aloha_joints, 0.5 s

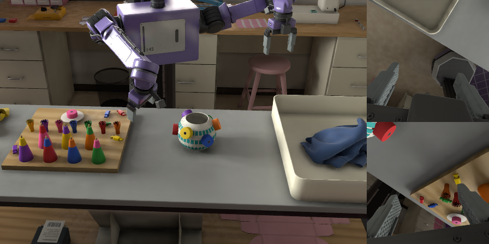R joints 120 9 31 49 23 -129 -154, 562 -194 166, -45 0 -89, 54 -79 -27, 94. L joints 148 70 55 101 60 135 157, 442 386 271, 0 0 -100, 0 -100 0, 94. Torso joints 627. Base. Camera 1866 -440 940, -81 25 -53, 29 96 0
[2.579, 1.227, 0.959, 1.763, 1.056, 2.363, 2.748, 1.00, 2.086, 0.152, 0.533, 0.861, 0.399, -2.257, -2.691, 1.00, 0.627, 0.000, 0.000, 0.000]

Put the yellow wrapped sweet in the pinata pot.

[2.579, 1.227, 0.959, 1.763, 1.056, 2.363, 2.747, 1.00, 2.090, 0.114, 0.504, 0.763, 0.335, -2.447, -2.787, 1.00, 0.626, 0.000, 0.000, 0.000]
